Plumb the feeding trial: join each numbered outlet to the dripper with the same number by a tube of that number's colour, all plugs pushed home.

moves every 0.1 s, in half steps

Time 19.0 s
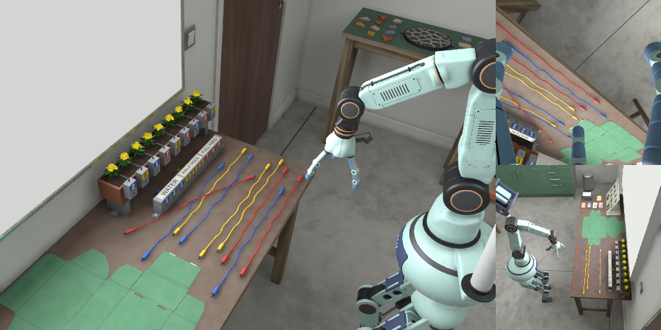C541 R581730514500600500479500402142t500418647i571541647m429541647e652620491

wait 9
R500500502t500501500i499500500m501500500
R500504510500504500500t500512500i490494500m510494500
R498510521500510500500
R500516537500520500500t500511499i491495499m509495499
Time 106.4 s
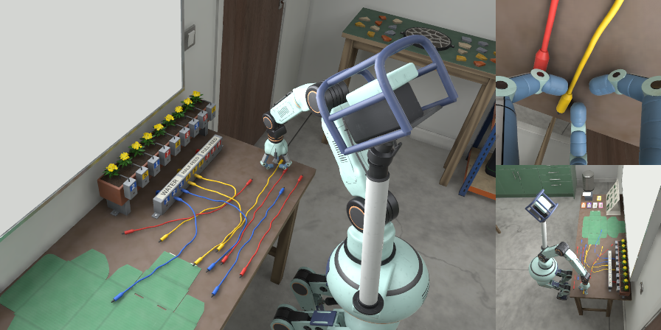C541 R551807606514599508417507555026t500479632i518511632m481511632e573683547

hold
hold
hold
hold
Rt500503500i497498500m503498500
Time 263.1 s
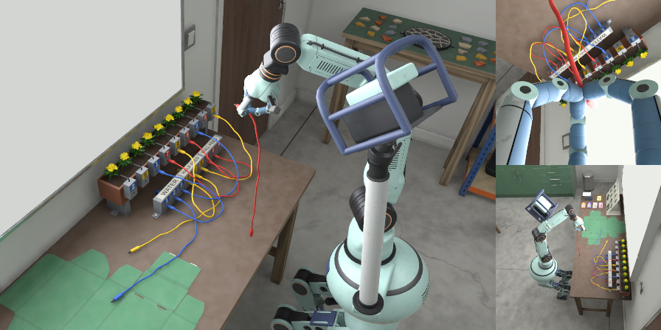C541 R512682516473594521405470511000t500498633i509508633m492504632e609658507

hold
hold
hold
hold
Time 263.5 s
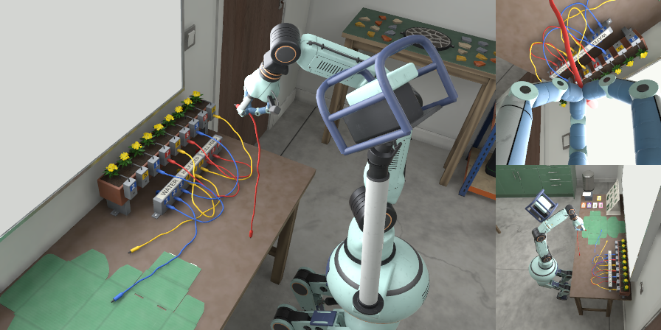C541 R512682516473594521405470511000t500498633i509508633m492504632e609658507

hold
hold
hold
hold
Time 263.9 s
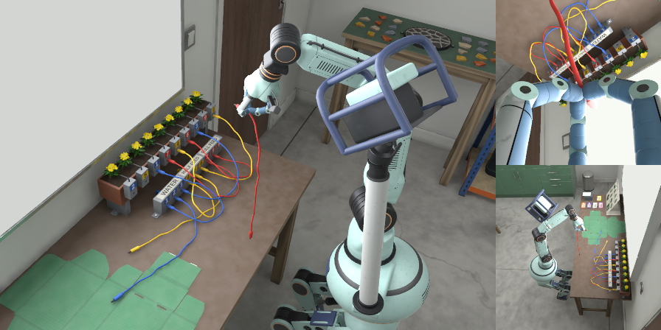C541 R512682516473594521405470511000t500498633i509508633m492504632e609658507

hold
hold
hold
hold
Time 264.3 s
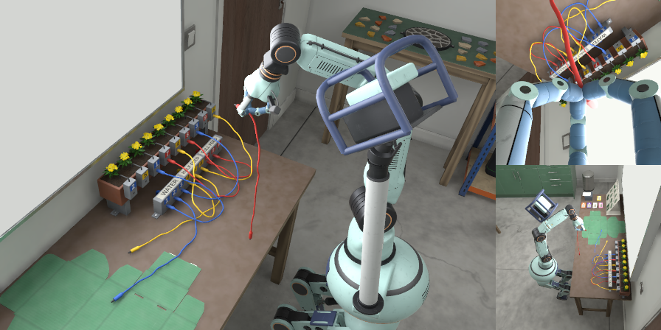C541 R512682516473594521405470511000t500498633i509508633m492504632e609658507

hold
hold
hold
hold
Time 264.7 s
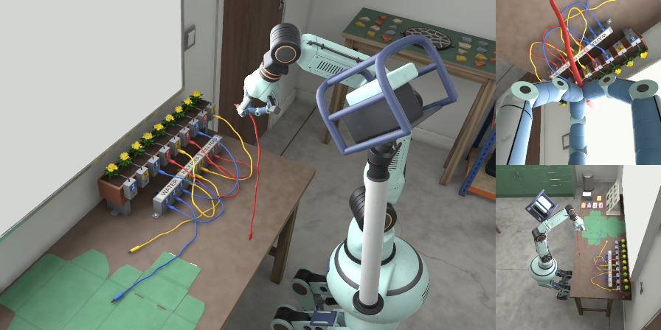C541 R512682516473594521405470511000t500498633i509508633m492504632e609658507

hold
R500506510500502500500
R501516522
R502528538502504502500
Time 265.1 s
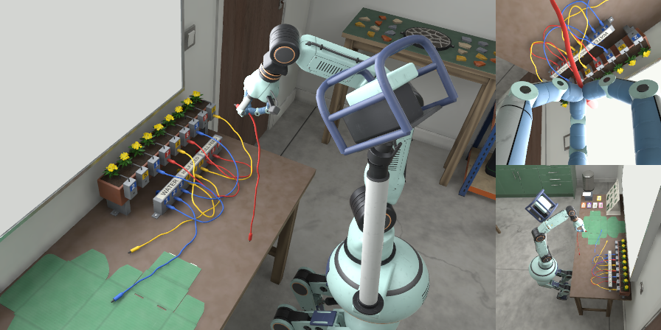C541 R512684519473594521405470512000t500498633i509508633m492504632e610658507

R504540556505506503500
R508552574505506503500t500515487i481487483m517491484
R510562590503506503500t500517485i478485480m520489481
R512568598505506505500t500519482i476484475m522488477
